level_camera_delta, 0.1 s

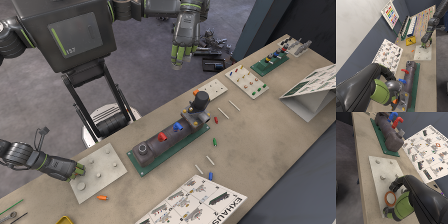R -347 800 194, 0 100 0, 99 0 -16, 52, tips 15 13 124, 24 80 125, 6 80 125, -9 41 66, -21 39 59. L 58 418 475, 0 100 0, 16 0 99, 24, tips 16 -26 124, 23 -65 125, 7 -66 125, -10 -43 55, -22 -42 50. Base. Camera 821, 5 85 53, 100 -6 0

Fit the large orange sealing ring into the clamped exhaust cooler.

R500500500500500500490t501505500i500495500m500495500r500500500l500500499 L500499500500500500485t503474491i498512496m499513494r500500500l501501501 B500500500
